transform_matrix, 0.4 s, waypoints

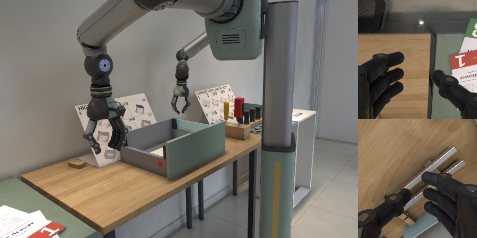R 426 -456 146, 7 4 -100, 87 49 8, 14, tips 0 -17 145, 23 15 146, 0 15 146, -23 15 146. L 363 444 240, 1 0 -100, 48 87 0, 36, tips 0 28 145, 23 -26 146, 0 -26 146, -23 -26 146. Base. Camera -106 1171 521, 31 -92 -24, -95 -31 -4
right matrix: -0.495 0.866 0.071 0.426 0.869 0.494 0.040 -0.456 0.000 0.082 -0.997 0.146; gripper: 0.014; thumb: 0.000 -0.017 0.145; index: 0.023 0.015 0.146; middle: 0.000 0.015 0.146; ring: -0.023 0.015 0.146
left matrix: -0.875 0.485 0.006 0.363 0.485 0.875 0.000 0.444 -0.006 0.003 -1.000 0.240; gripper: 0.036; thumb: 0.000 0.028 0.145; index: 0.023 -0.026 0.146; middle: 0.000 -0.026 0.146; ring: -0.023 -0.026 0.146
base: 0.000 0.000 0.000

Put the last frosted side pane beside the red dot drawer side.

right matrix: 0.172 0.983 0.069 0.477 0.985 -0.172 -0.011 -0.520 0.001 0.070 -0.998 0.139; gripper: 0.013; index: 0.023 0.015 0.147; middle: 0.000 0.016 0.146
left matrix: -0.872 0.490 0.008 0.362 0.490 0.872 0.002 0.444 -0.006 0.005 -1.000 0.240; gripper: 0.037
